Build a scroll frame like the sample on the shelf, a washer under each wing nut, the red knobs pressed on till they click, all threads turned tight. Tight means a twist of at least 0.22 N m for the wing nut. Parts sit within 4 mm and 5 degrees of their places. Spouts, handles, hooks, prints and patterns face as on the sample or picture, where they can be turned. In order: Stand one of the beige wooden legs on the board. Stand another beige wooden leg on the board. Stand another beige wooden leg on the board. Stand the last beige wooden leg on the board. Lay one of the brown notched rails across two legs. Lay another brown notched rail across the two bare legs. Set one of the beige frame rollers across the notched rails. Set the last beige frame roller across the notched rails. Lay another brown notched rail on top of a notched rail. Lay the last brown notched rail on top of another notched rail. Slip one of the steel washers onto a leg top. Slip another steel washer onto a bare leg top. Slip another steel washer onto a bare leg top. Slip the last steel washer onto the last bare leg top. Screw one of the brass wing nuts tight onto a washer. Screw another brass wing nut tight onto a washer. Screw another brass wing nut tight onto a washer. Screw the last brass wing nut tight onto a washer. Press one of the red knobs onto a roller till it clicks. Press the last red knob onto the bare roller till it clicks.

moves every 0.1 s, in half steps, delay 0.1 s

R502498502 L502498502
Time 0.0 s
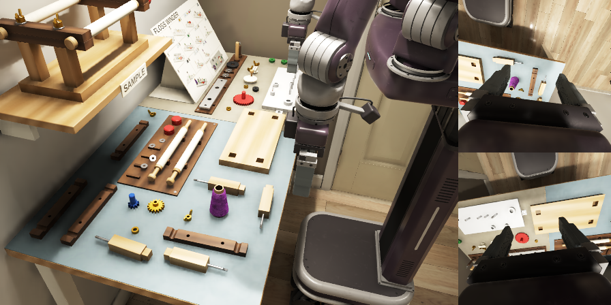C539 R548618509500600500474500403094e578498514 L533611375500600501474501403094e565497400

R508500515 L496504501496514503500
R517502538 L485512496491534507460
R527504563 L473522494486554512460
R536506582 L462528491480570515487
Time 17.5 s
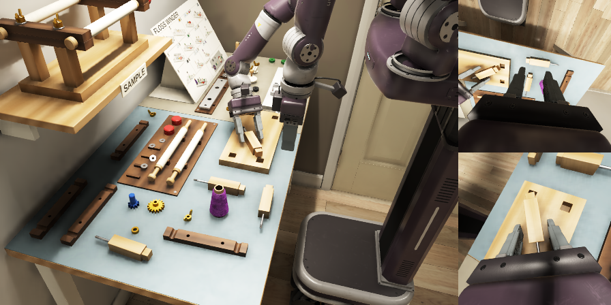C539 R516663472519574436404500472051e549568514 L533624416501600500475500403038e554499421

hold
R502498502500500500460
R502498502500500498460
R502498502500500500468
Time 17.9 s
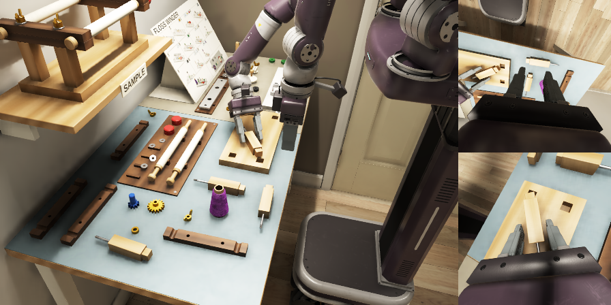C539 R516663471518574435404500472032e549568514 L533624417500600500475500403038e554499421

hold
hold
hold
R502474502499504496500
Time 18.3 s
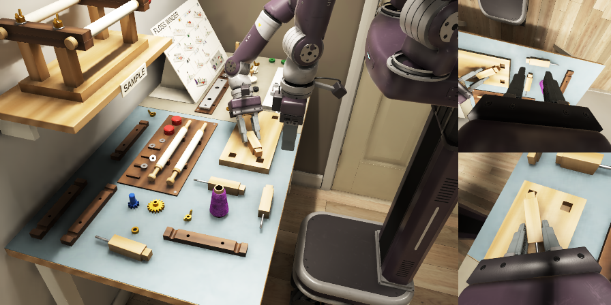C539 R516663472519574436404500472031e549568514 L533624417501600500475500403038e554499421

R505450503501512490500
R507444509504536473500
R514454516506558455500
R518462526506568445500
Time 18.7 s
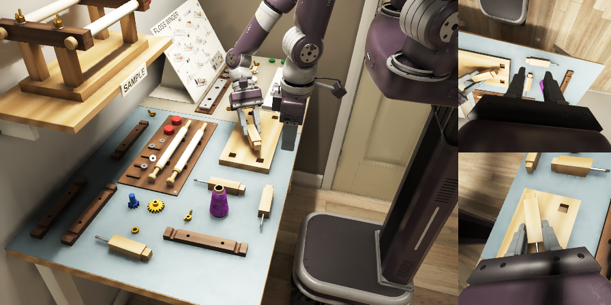C539 R516656472517573434402509484031e549560515 L533624416501600500475500403038e554499421

R521466531506572441500
R523470535504572441500
R525472537504570439500
R526474539504570439500
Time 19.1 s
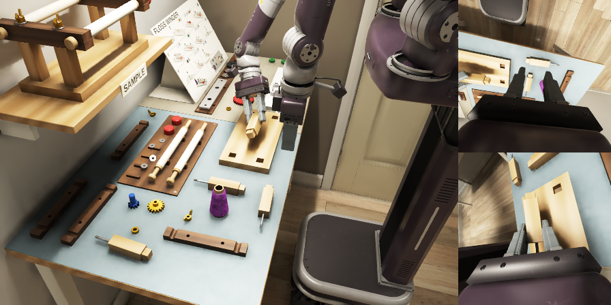C539 R520649478511570429419548534031e549550521 L533624417501600500475500403038e554499421

R526478539504570439500
R526480541502568439500
R526480541500568439500
R524482541500570439500
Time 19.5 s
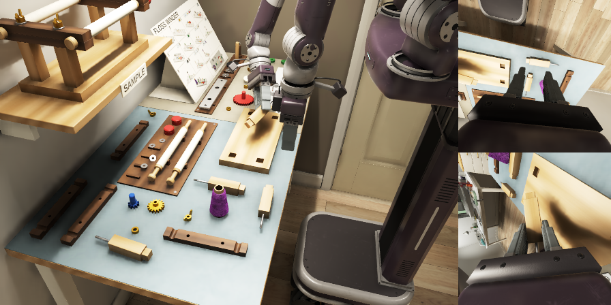C539 R525645486504567426473572564031e550543528 L533624417501600500475500403038e554499421

R526486541500570439500
R526488541498570440500
R526490541496568440500
R524492541493570438500
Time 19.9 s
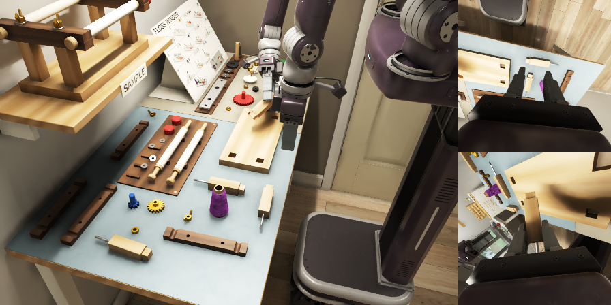C539 R530642495495566425539571559031e552538536 L533624417501600500475500403038e554499421

R522494539494570440500
R523498537491570439500
R523502535489568439500
R521508531490568441500
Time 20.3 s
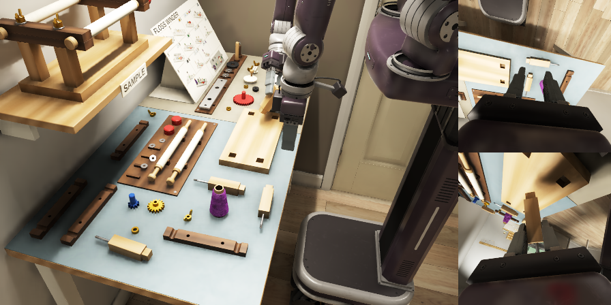C539 R535641504486566426587544522031e555535543 L533624417501600500475500403038e554499421

R516514526490564445500
R510522517492548457500
R505526507494532471500
R502516502498516486500
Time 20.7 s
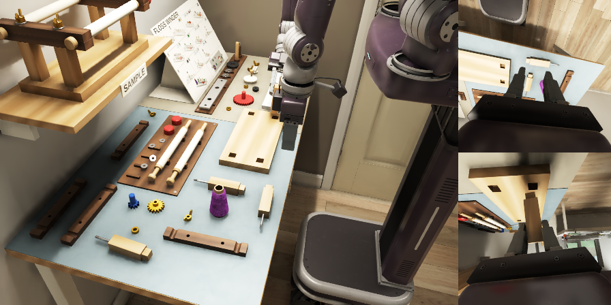C539 R538644509479567429597506478031e556537548 L533624417500600500475500403038e554499421

hold
R502498500
hold
R502500502
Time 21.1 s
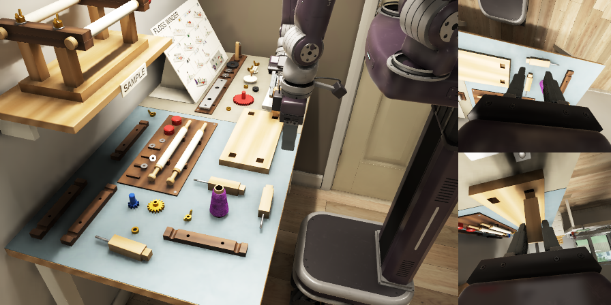C539 R538647509478568430596500471031e555539548 L533624417500600500475500403038e554499421

R502504500498500502500
R502506500499500504500
R502508500
R502508500
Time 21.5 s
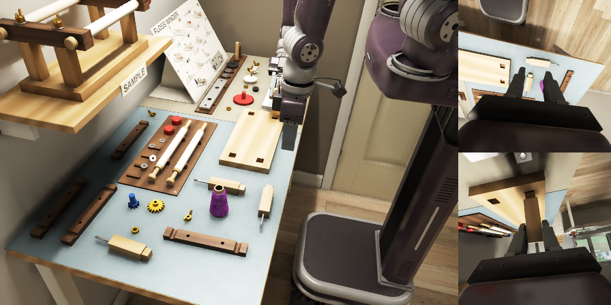C539 R538648509477567429596502471031e555540549 L533624417501600500475500403038e554499421

R502508500
R502506500
R502508500
R502510500
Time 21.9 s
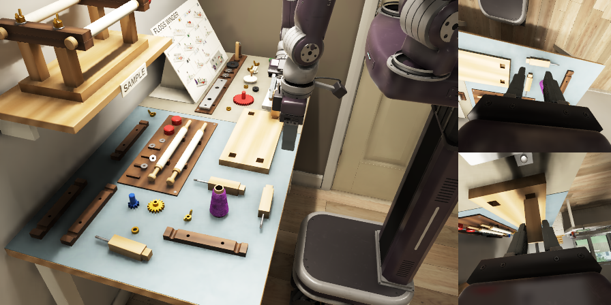C539 R538649509477566429596502471031e555542549 L533624417500600500475500403038e554499421

hold
hold
hold
R502510500
R502518500
